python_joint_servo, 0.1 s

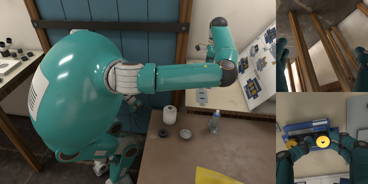R joints 110 63 -56 89 -91 102 -169, 588 -198 807, 1 2 -100, 77 64 1, 27, tips 0 -23 145, 12 21 147, -12 22 147. L joints 22 25 -42 114 17 -47 -139, 310 -29 457, 32 -62 -72, 92 2 40, 126, tips 0 75 145, 12 -74 147, -12 -74 147. Torso joints 273. Base. Camera -152 -727 1353, 39 67 -63, 84 -53 -5
right.servo_j([1.919, 1.092, -0.982, 1.548, -1.580, 1.778, -2.948])
right.gripper.move(0.027)
right.move_thumb(0.000, -0.023, 0.145)
right.move_index(0.012, 0.021, 0.147)
right.move_middle(-0.012, 0.022, 0.147)
left.servo_j([0.392, 0.429, -0.729, 1.996, 0.292, -0.822, -2.418])
left.gripper.move(0.126)
left.move_thumb(0.000, 0.075, 0.145)
left.move_index(0.012, -0.074, 0.147)
left.move_middle(-0.012, -0.074, 0.147)
torso.move(0.273)
base.move(0.000, 0.000, 0.000)

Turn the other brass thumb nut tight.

right.servo_j([1.919, 1.092, -0.983, 1.547, -1.581, 1.778, -2.946])
right.gripper.move(0.020)
right.move_thumb(0.000, -0.019, 0.145)
right.move_index(0.012, 0.016, 0.147)
right.move_middle(-0.012, 0.017, 0.147)
left.servo_j([0.392, 0.429, -0.729, 1.996, 0.293, -0.821, -2.419])
